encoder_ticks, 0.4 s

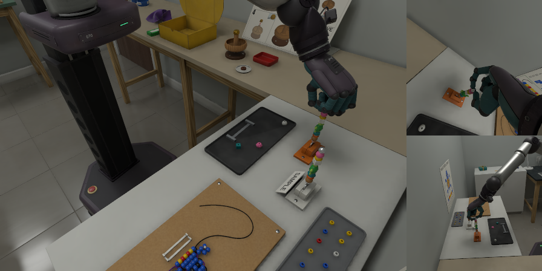R joints 2 70 36 56 -75 39 63, 776 146 135, 0 0 -100, 99 -15 0, 0, tips 11 37 106, 26 53 107, 6 44 70, -10 41 62, -21 40 56. Torso joints 766. Camera 842 -355 477, -48 55 -68, 78 63 -4
2076,2850,2461,2684,1195,2495,2763,0,11,37,106,26,53,107,6,44,70,-10,41,62,-21,40,56,766

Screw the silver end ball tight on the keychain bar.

2076,2850,2461,2684,1195,2496,2763,0,18,42,103,21,50,104,6,44,70,-10,41,62,-21,40,56,766
